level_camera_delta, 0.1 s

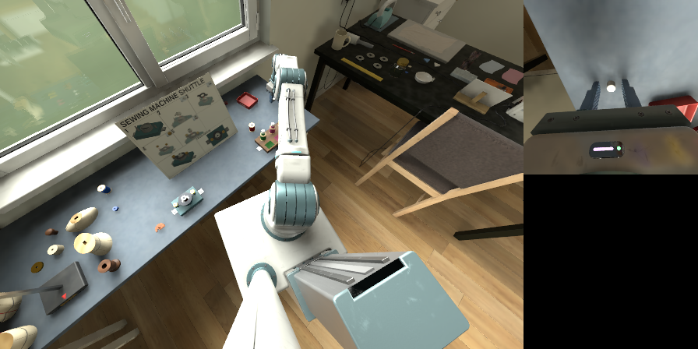R 73 747 849, -7 99 8, -74 0 -67, 38. Base. Camera 763, 0 91 43, 100 0 0

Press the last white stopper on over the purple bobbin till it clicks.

R500500500500500500468 B500500500
